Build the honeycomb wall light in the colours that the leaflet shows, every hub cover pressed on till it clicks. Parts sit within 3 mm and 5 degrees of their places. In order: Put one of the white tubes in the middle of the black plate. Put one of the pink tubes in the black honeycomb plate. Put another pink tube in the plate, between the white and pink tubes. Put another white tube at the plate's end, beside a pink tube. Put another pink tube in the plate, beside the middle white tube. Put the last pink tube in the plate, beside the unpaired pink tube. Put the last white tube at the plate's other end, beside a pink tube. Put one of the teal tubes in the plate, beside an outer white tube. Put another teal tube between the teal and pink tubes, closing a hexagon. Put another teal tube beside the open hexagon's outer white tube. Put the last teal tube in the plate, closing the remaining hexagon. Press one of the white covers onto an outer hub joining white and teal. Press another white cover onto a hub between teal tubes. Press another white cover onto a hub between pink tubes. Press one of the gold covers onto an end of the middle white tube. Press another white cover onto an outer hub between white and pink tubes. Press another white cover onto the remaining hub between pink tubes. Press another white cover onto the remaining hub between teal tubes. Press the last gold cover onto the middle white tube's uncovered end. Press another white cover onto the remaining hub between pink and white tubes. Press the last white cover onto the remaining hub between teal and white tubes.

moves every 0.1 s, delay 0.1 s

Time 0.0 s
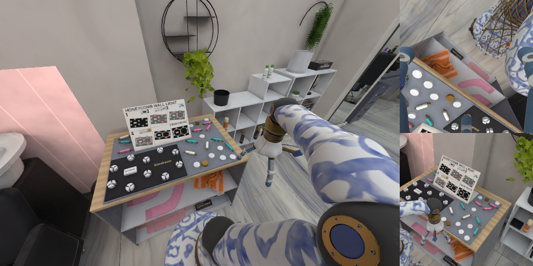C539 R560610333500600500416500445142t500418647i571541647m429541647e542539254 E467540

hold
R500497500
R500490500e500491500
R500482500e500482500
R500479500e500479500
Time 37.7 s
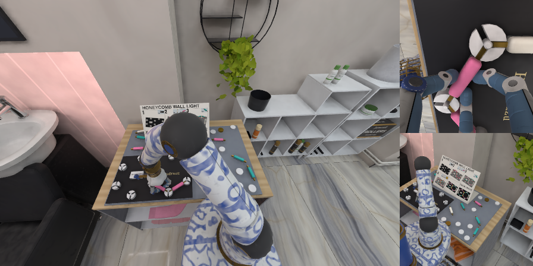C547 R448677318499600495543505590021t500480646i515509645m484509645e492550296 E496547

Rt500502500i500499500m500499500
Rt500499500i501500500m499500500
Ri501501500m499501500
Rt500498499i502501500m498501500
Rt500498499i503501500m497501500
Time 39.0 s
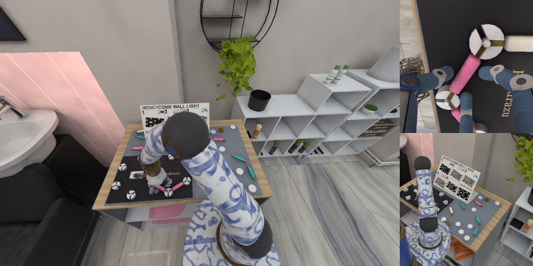C547 R448674318499600495543505590040t500471647i524514647m476514646e493549295 E496547

R524475512500501500500
R536484518501502499500
R543494523501503499500
R546498525501503499500
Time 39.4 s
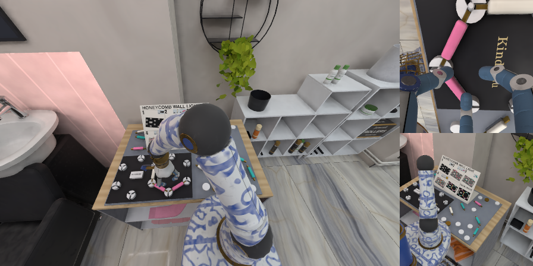C547 R460666324499600496545504589041t500471647i524514647m475514646e502542293 E496547

R547499525501504499500
R548500524502504499500
R547500524502503499500
R547500524501503499500
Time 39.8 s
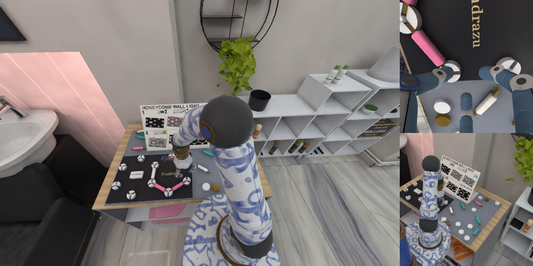C547 R481665335499600498550502587041t500471647i524514647m475514646e512540295 E496547

R546501524501503499500
R541505521501503499500
R533509517501502499500
R521514511501501499500
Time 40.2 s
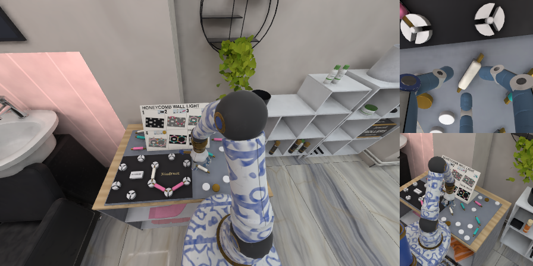C547 R502668346500600499554501584041t500471647i524514647m475514646e520540300 E496547

R509517505501501499500
R502511501
hold
hold
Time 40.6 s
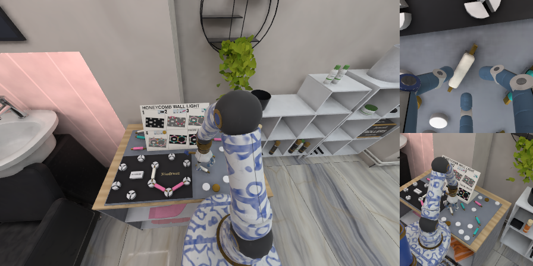C547 R505672347500600500555500584041t500471647i524514647m475514646e519542304 E496547

R500500500
R500501500
R500506499500499500500
R500511497500498500500
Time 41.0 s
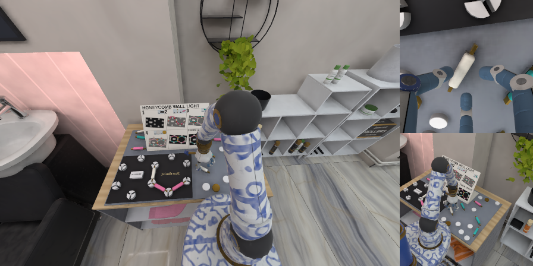C547 R504673347501600500555500584041t500471647i525514647m475514646e519542304 E496547

R500513498
R500512499500499501500
R500508500500499501500
hold
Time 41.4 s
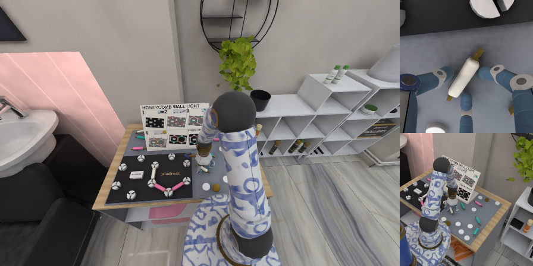C547 R505678346500600500553500585041t500471647i525514647m475514646e518545308 E496547

hold
hold
Rt500506500i495497500m504498500
Rt500512500i490494500m509495500
Rt500508500m510494500
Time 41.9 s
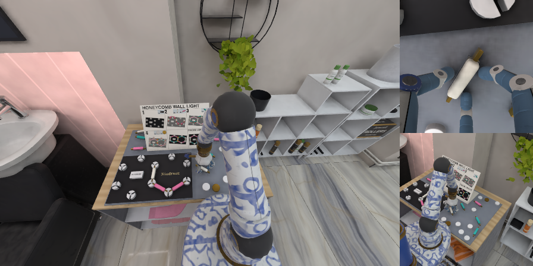C547 R504679347500600500553500585037t500474647i523513647m476514646e518545308 E496547

Rt500506500i495497500m504498500
Rt500501499i500500499m504497500
Rt500506498i495497498m503497498
Rt500509496i491494495m507495496
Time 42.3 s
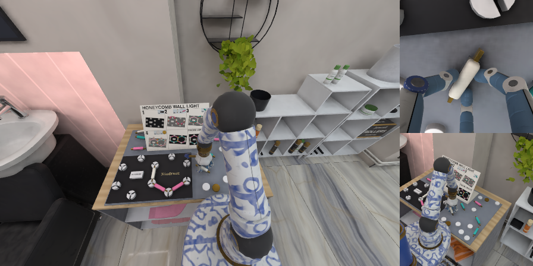C547 R504679347500600500553500585024t500480647i517511647m483511647e518545308 E496547

Rm507495496
hold
Ri494494497m506495497
hold
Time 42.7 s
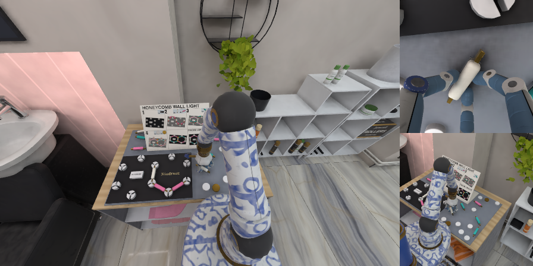C547 R504679347500600500553500585020t500481647i513510645m485510645e518545308 E496547

hold
R500490499
R499480499500502500500
R494474498500511501500
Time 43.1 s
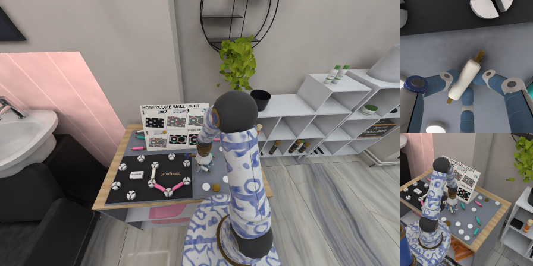C547 R504676346500600500553500585019t500481647i513510646m486510645e519544307 E496547

R487474497500521501500
R480481494499527502500
R475489492499531502500
R474496492499532502500
